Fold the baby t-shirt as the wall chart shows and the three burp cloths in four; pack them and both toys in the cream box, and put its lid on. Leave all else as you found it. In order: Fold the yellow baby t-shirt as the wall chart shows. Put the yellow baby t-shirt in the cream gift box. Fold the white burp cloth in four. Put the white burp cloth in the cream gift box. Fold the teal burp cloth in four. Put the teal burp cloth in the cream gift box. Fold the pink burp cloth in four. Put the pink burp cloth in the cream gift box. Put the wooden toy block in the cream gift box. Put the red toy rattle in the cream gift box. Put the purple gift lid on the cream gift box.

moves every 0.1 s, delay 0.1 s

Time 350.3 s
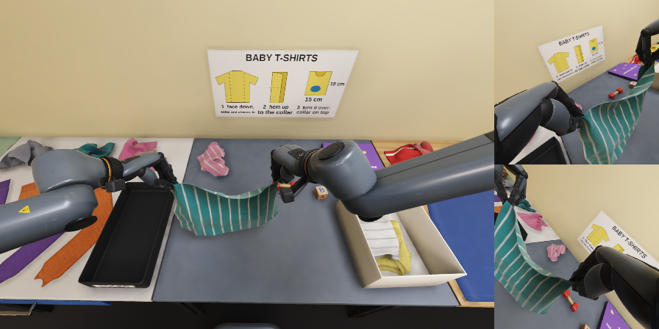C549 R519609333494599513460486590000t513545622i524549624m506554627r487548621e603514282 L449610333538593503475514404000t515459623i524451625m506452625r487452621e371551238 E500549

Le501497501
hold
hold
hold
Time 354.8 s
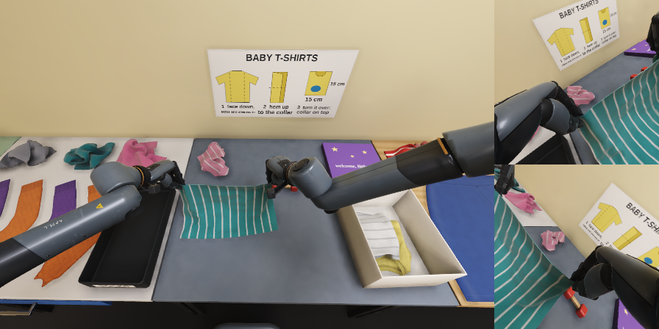C549 R519641355495599513466486593000t513545622i524549624m506553627r487548621e597541299 L443641355528596508480514403000t515459623i524451625m506452625r487452621e379584250 E500549

R501509515 L501508516
R501509515 L500508515
R500508515 L500509515
R500509515 L500509515
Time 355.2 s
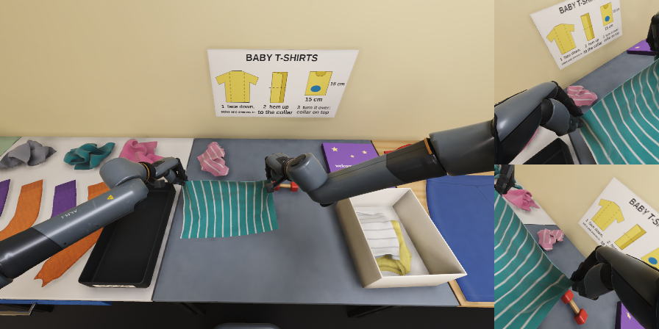C549 R519645361495599513466486593000t513545622i524549624m506553627r487548621e594544301 L443645361528596508480514403000t515459623i524451625m506452625r487452621e382587255 E500549

R500509515e493508505 L500509515
R500509515e493507505 L500509515
R500510514e493508505 L500510514
R501510514e493510505 L500510515
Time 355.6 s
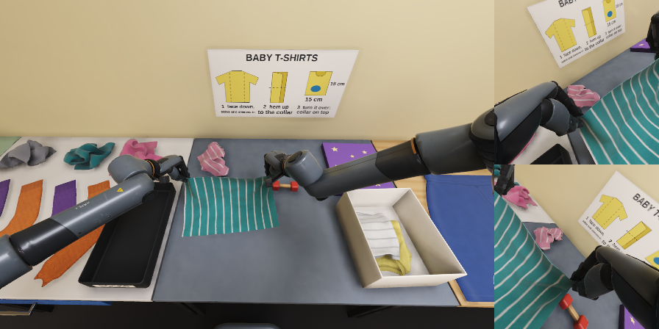C549 R519649368495599513466486593000t513545622i524549624m506553627r487548621e591548304 L443649368528596508480514403000t515459623i524451625m506452625r487452621e385589260 E500549

R501510515e492510505 L500510514
R500510514 L500510513
R500510512 L500510512
R500507511 L500509511
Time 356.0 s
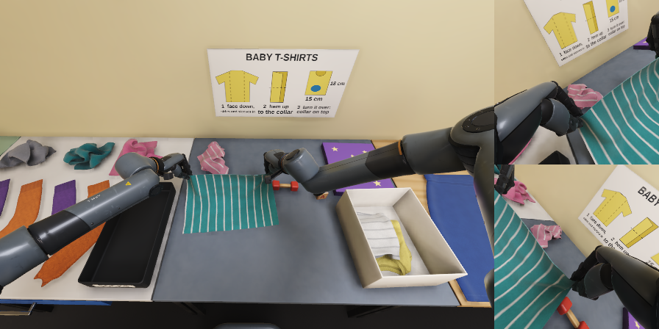C549 R519654375495599513466486593000t513545622i524549624m506553627r487548621e587553306 L443653375528596508480514403000t515459623i524451625m506452625r487452621e389592266 E500549

R500506508 L500506508
R500504505 L500504505
R500502502 L500502503
hold
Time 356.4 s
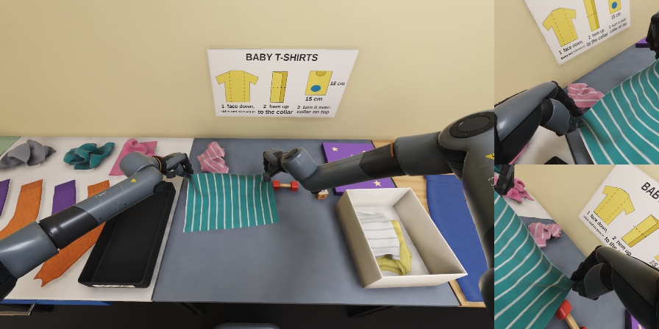C549 R519655377495599513466486593000t513545622i524549624m506553627r487548621e586555306 L443656377528596508480514403000t515459623i524451625m506452625r487452621e391593268 E500549

hold
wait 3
R501500498 L500500497
R501500496501500500500 L500500494501500500500
R500500493502500501500 L500500490502500500500
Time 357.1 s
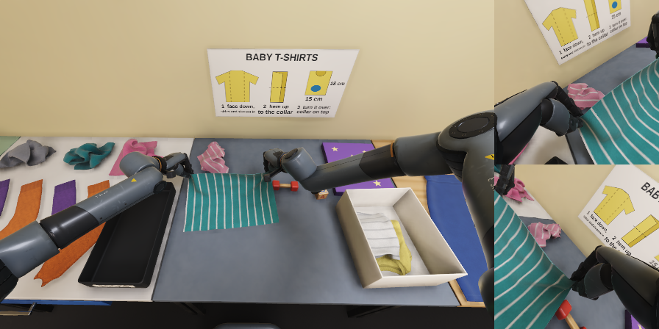C549 R519656377495599513466486593000t513545622i524549624m506553627r487548621e586555306 L443656377528596508480514403000t515459623i524451625m506452625r487452621e391593268 E500549

R500501490502500501500 L500500488502500500500
R501502487502500501500 L501501485503500499500
R501502486503499501500 L501502484503499499500
R501503486503499501500 L500502483503499499500
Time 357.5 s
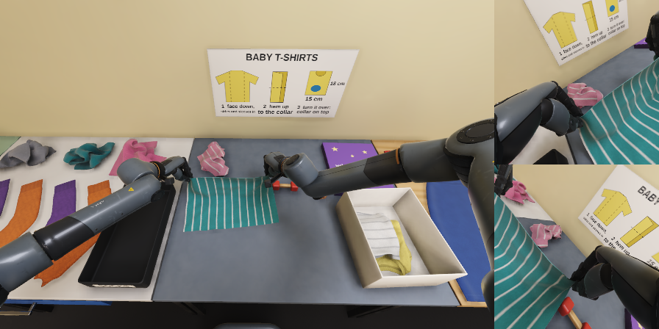C549 R519656373494599516466483593000t513545622i524549624m506553627r487548621e589557304 L443656372528595511480517403000t515459623i524451625m506452625r487452621e389594263 E500549

R501503487503500501500e508504494 L501503483503499500500
R500504487502500501500 L500504484503499500500
R500504487502499501500 L500504485
R501506487502499501500 L500505484502499499500
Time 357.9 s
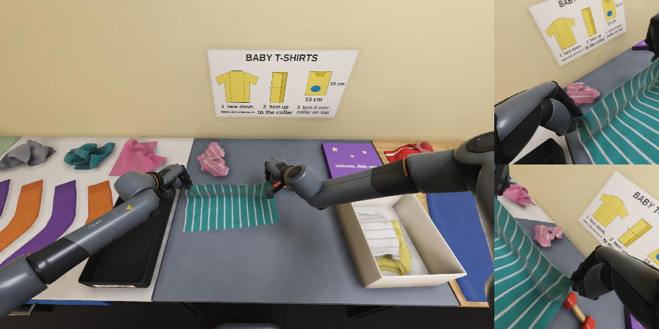C549 R519658368493598520466479592000t513544622i524549624m506553627r487548621e593560302 L443658365528595516482522404000t515459623i524451625m506452625r487452621e389598254 E500549

R501506487503500501500 L500505484503499499500
R501507487503500501500 L501507484503500499500
R500508487502499501500 L501507485503500499500
R500508488502499501500 L500508485502499500500
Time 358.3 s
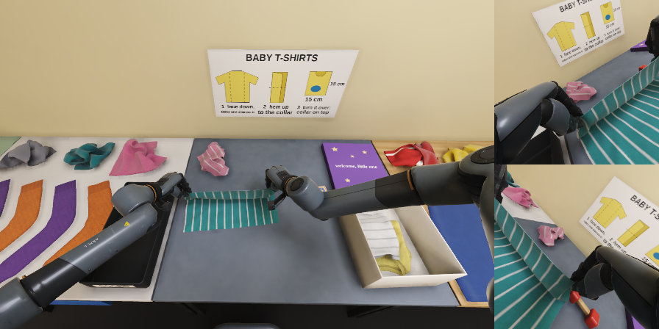C549 R519660362491597524466475590000t513544622i524549624m506553627r487548621e596564299 L443660359530594519483525405000t515459623i524451625m506452625r487452621e390601246 E500549

R500509488503500501500e504507495 L500509485502499500500
R501510488503500501500 L500509486503499499500
R501510488502499501500 L500509486503499499500
R501509489502499501500 L500509486503499500500
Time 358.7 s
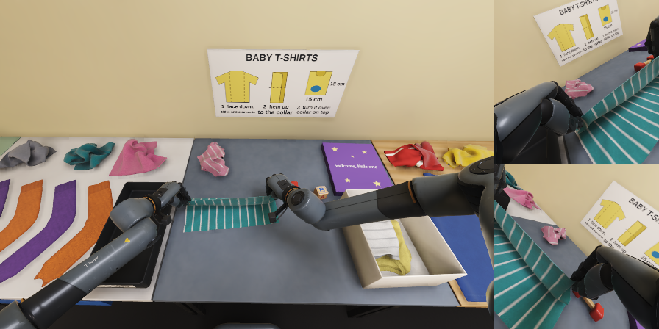C549 R519664356489596527465471589000t513544622i524549624m506553627r487548621e598569296 L443664352530592524484529406000t515459623i524451625m506452625r487452621e393606236 E500549

R500509490502500501500 L501510487
R500511490502500501500 L500511488502500500500
R500511490502499501500 L500510488502499499500
R501512490502499501500 L500511488502499499500
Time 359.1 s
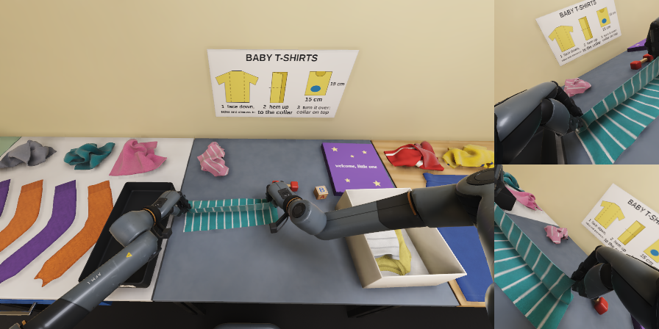C549 R519668353488595530466468588000t513544622i524549624m506553627r487548621e598573294 L444668347530592526485532407000t515459623i524451625m506452624r487452621e396608231 E500549

R501512490502500501500 L501512488
R500513491502500501500e497509498 L500513489502499500500
R500513492502500500500 L500513490503499500500
R501512493502500500500 L500512491
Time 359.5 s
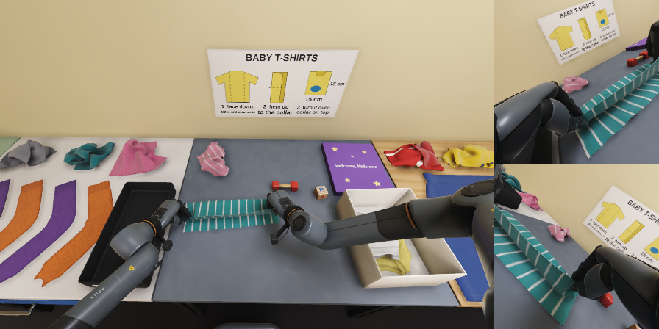C549 R520673349486594532466465587000t513544622i524549624m506553627r487548621e598577292 L444673342530591529486535407000t515459623i524451624m506452624r487452621e400611225 E500549

R501511493 L500511492501500500500
R501509495501500501500 L500508494501500499500
R500506496 L500506496
L500503498501500500500
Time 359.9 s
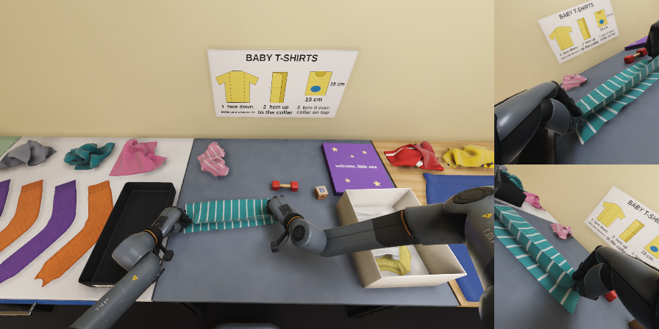C549 R520678346486593534466463586000t513544622i524549624m506553627r487548621e597581291 L444678338531590531486537408000t515459623i524451624m506452624r487452621e404613221 E500549

hold
hold
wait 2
R500501500t507525487i499483492m500488493r500502500 Lt505472486i499517492m500508496r500498500
Rt505509495i500499499m500498496r499508500 Lt503488494i500504497m500497498r499492500
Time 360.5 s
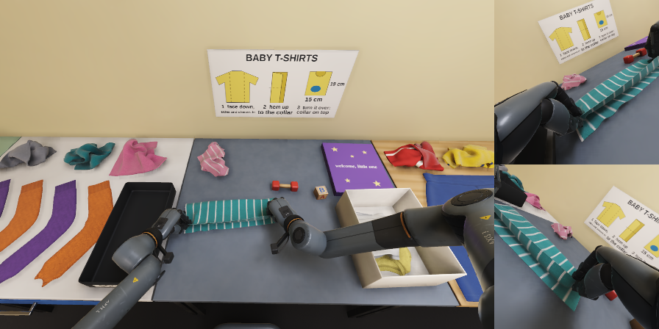C549 R520679346486593534466463586000t513544622i524549624m506553627r487548621e597582291 L444679338531590532486538408000t515459623i524451624m506452624r487452621e405613220 E500549

R500500500t503489501i501512501m500509498r498519502 Lt502507499i501489500m500487500r498481502
Rt504482502i502517501m500510498r499513500 Lt501515501i501485501m500484501r499487500
Rt505480503i502518501m500512499r499507499 Lt502518502i502482500m500484501r499493499
Rt502489501i501510499m500507500r500505499 Lt500511501i501490500m500491500r500495499
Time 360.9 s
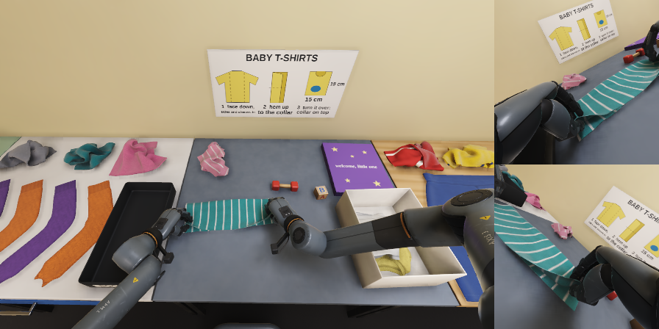C549 R520679345486593535466463586013t516532623i525562625m506562624r486563622e597582291 L444679338531590532486537408013t517468623i525439625m506438625r486437622e405613220 E500549

Rt500497500i500503499 Lt500503500i500497500m500497500
Rr500503500 Li500501500r500497500
hold
hold
R500499497 L500498497
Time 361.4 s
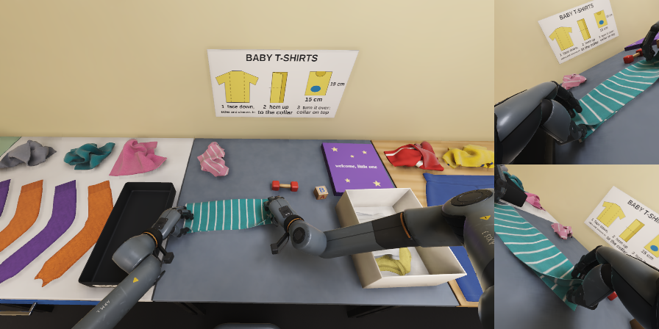C549 R520679345486593535466463586025t517526624i525567624m506567624r486567621e597582291 L444679338531590532486537408025t517474624i525433625m506433625r486433621e405613220 E500549

R500497493 L500496494
R500494490 L499494490
R500491487 L499492487
R500488484e507492498 L500488485
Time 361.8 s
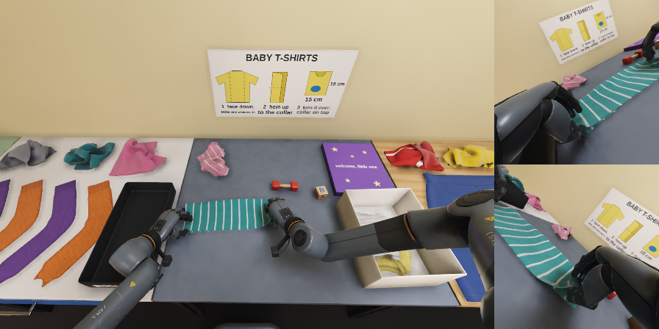C549 R520677342486593535466463586025t517526624i525567624m506567624r486567621e599581290 L444677335531590532486538408025t517474624i525433625m506433625r486433621e404612218 E500549

R500485484e507490499 L500484484
R500483487 L500482487
R499482491500498499500t500499500i500501500m500501500r500501500 L500481490
R498482495498493498500 L500482494498499500500
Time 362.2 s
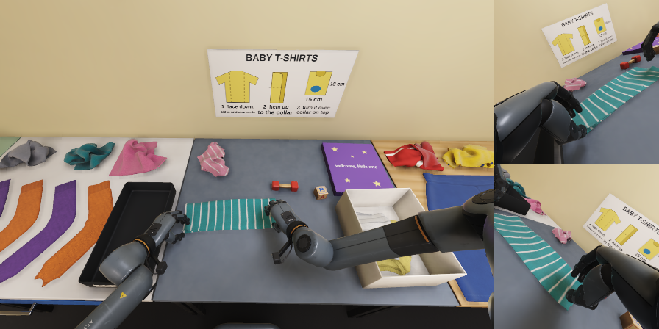C549 R520670336486593535466463586025t517526624i525567624m506567624r486568621e602577289 L444670329531590532486538408025t517474624i525433625m506433625r486433621e402608211 E500549

R496482500496488498500t500498500i500502500m500502500r500502500 L500483498497498500500
R493481503496486497500 L500483500497498500500
R490481503496486497500t500498500i500502500m500502500r500502500e501475508 L500483500496498501500
R488482503496486497500 L500483500496499501500
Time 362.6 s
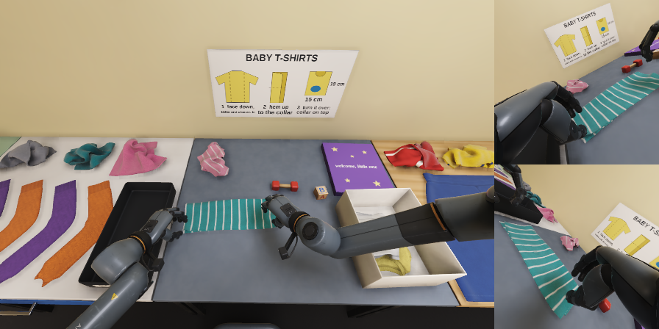C549 R518662336484595528450468580029t517524624i526569624m506569624r485570621e605569289 L444663328530591529489534407025t517474624i525433625m506433625r486433621e400605209 E500549

R486483504495485497500t500498500i500502500m500502500r500502500 L500483500496499500500
R486486504495485497500t500498500r500502500 L500483500497498500500e489491504
R487489504496486497500t500497500i500502500m500502500r500502500 L501484500497498500500e491492504
R488494503496486497500t500498500 L501484500497498500500e493494504
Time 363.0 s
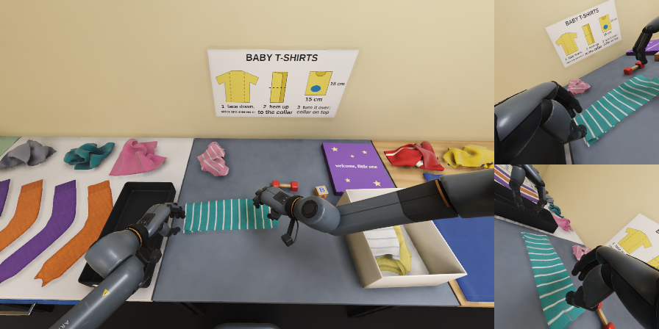C549 R512656337484597518432476569033t517522624i526571624m506572624r485572621e604560293 L444655327528593525491529405025t517474624i525433625m506433625r486433621e396602210 E500549

R488497504497486496500t500498500i500502500m500502500r500502500 L500484501497499500500e493495504
R488499505498485496500 L499485501497499500500e494495504
R488499505498485496500t500498500i500502500m500502500r500502500 L499485502498498500500e494495504
R489500505498486496500 L499485502498498501500e494496504
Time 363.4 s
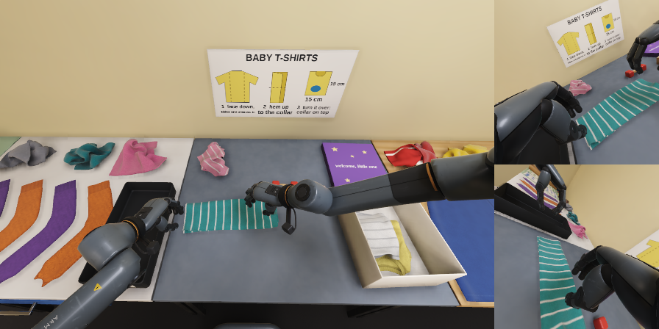C549 R507655338486599511417483553037t517520624i526573624m506574624r485574621e600557297 L444649328528594522493524403025t517474624i525433625m506433625r486433621e393600212 E500549

R489499506499486496500t500498500i500502500m500502500r500501500 L499485502498498501500e495496505
R489499507498485496500m500501500r500501500 L499486503
R489500507498485496500t500498500m500501500r500502500 L498486504499499500500
R489500507499486496500m500501500 L498486504498498500500
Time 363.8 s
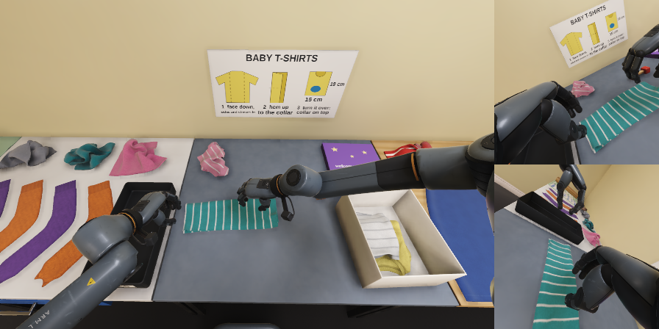C549 R502655341491599506406489534041t516518624i526576624m506575624r485575621e595558301 L443643329527594520495522403025t517474624i525433625m506433625r486433621e390598214 E500549

R489500508499486496500i500501500m500502500 L498486504498498500500
R489499509498486496500r500501500 L498487505498498500500
R489500509498486496500t500499500i500502500r500501500 L498487505498499500500
R490500509499487497500 L498488505498499500500
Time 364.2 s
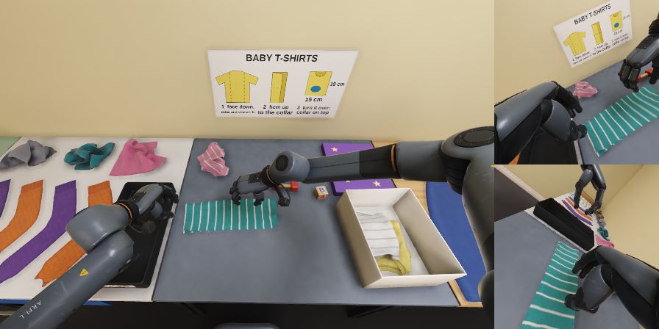C549 R497655345497600501401496511044t516517624i526577624m506577624r485577621e586561305 L442636331526595518498519402025t517474624i525433625m506433625r486433621e387596218 E500549

R492500508499488497500t500499500r500501500 L497490504
R494499506499491497500 L498492503499499500500
R495499504500495498500 L499495502
L500497501500499500500
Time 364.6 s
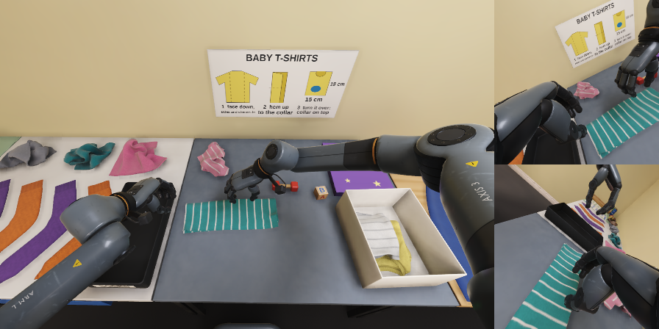C549 R494655347500600500400500498045t516516624i526578624m506578624r485578621e581562307 L442633332526595517500517401025t517474624i525433625m506433625r486433621e386595220 E500549

R500500500500499500500
hold
R500500500
hold
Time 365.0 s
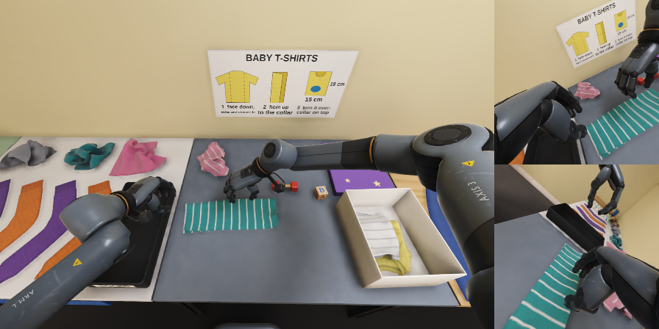C549 R494655347500600500400500496045t516516624i526578624m506578624r485578621e579562308 L441632332526595517500517402025t517474624i525433625m506433625r486433621e386595220 E500549

R498502500
R496504500
R493507500500499500500
R491510500
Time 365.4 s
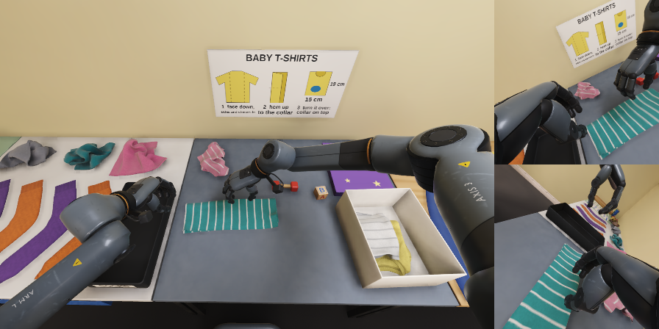C549 R492657348500600500400500496045t516516624i526578624m506578624r485578621e578564308 L441632332526595517500517402025t517474624i525433625m506433625r486433621e386595220 E500549

R490513499
R489514499500499500500
R489515499
R490515500501499500500
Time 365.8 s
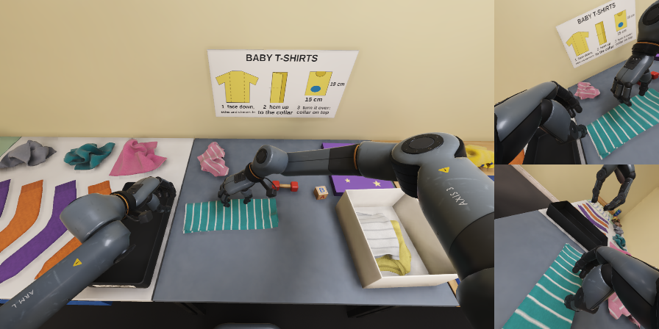C549 R488662347500600500400500494045t516516624i526578624m506578624r485578621e574568309 L441632332526595517500517402025t517474624i525433625m506433625r486433621e386595220 E500549

R493516500501499500500
R494516500500499500500
R494516500500499500500
R495516500
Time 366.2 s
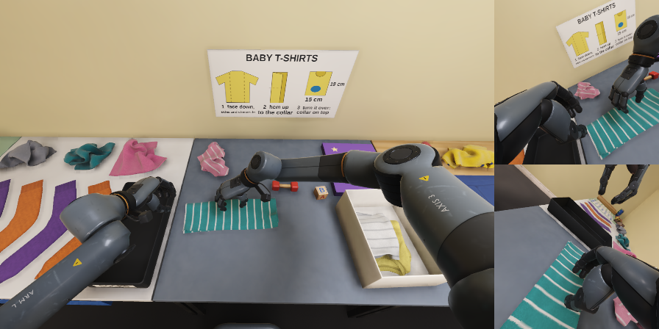C549 R485669347500600500400500493045t516516624i526578624m506578624r485578621e569573308 L441632332526595517500517402025t517474624i525433625m506433625r486433621e386595220 E500549

R496517500
R497517499
R498515500
R499514500
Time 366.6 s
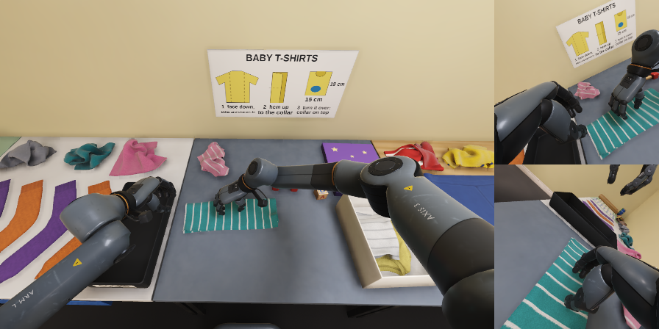C549 R483676347500600500400500493045t516516624i526578624m506578624r485578621e565579307 L442632332526595517500517402025t517474624i525433625m506433625r486433621e386595220 E500549

R499511500
R499507500
R499503500
R500501500
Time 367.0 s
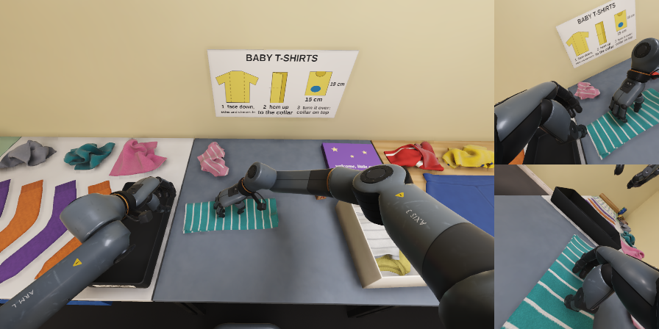C549 R483680347500600500400500492045t516516624i526578624m506578624r485578621e562583305 L442632332526595517500517402025t517474624i525433625m506433625r486433621e386595220 E500549

hold
hold
R500501500
R500502500
R500503500
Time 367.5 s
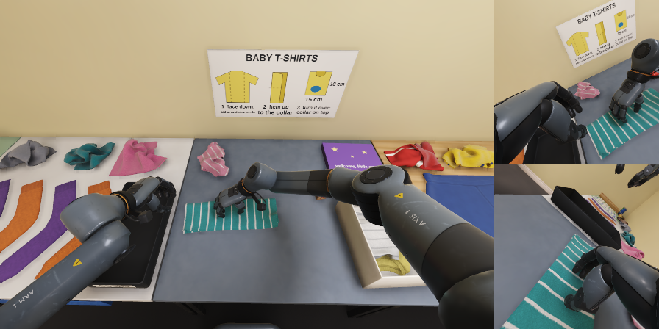C549 R483680347500600500400500493045t516516624i526578624m506578624r485578621e562584305 L441632332526595517500517402025t517474624i525433625m506433625r486433621e386595220 E500549

R500504500
R500504499
R501504500
R501504500m500501500
